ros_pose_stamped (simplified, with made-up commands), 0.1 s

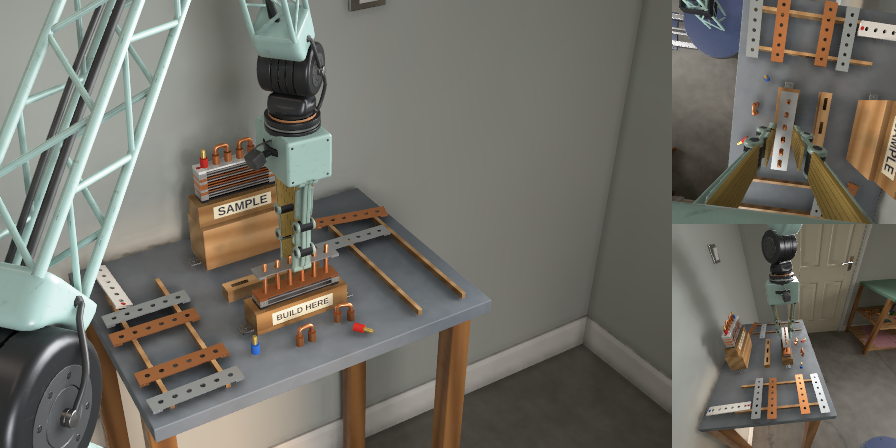R 553 -546 931, 0 2 -100, 100 0 0, 31. Base. Camera -597 18 1795, 74 -41 -53, -49 -87 -1
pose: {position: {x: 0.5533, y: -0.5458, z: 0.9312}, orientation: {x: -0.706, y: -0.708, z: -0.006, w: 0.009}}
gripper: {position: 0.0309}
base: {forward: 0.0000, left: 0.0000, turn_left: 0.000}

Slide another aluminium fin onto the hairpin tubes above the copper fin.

pose: {position: {x: 0.5539, y: -0.5450, z: 0.9024}, orientation: {x: -0.706, y: -0.708, z: -0.005, w: 0.006}}
gripper: {position: 0.0222}
base: {forward: -0.0002, left: 0.0000, turn_left: 0.000}
